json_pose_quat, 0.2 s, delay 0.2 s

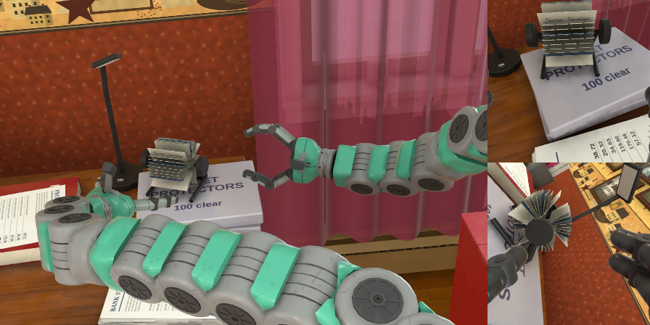R 904 -21 946, 75 66 1, 26 -31 91, 69, tips 0 -44 145, 12 42 146, -12 42 146. L 924 229 940, 62 -69 -37, -76 -64 -9, 126, tips 0 75 146, 12 -74 147, -12 -74 146. Camera -168 539 1722, 75 -38 -55, -49 -87 -7
{"right": {"position": [0.904, -0.021, 0.946], "rotation": [0.153, 0.417, 0.567, 0.694], "gripper": 0.069, "thumb": [0.000, -0.044, 0.145], "index": [0.012, 0.042, 0.146], "middle": [-0.012, 0.042, 0.146]}, "left": {"position": [0.924, 0.229, 0.940], "rotation": [0.202, 0.739, -0.373, 0.522], "gripper": 0.126, "thumb": [0.000, 0.075, 0.146], "index": [0.012, -0.074, 0.147], "middle": [-0.012, -0.074, 0.146]}}

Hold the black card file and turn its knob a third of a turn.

{"right": {"position": [0.902, -0.023, 0.946], "rotation": [0.148, 0.415, 0.571, 0.693], "gripper": 0.070, "index": [0.012, 0.043, 0.146], "middle": [-0.012, 0.043, 0.146]}, "left": {"position": [0.922, 0.230, 0.941], "rotation": [0.204, 0.740, -0.375, 0.520], "thumb": [0.000, 0.076, 0.145], "index": [0.012, -0.074, 0.146]}}
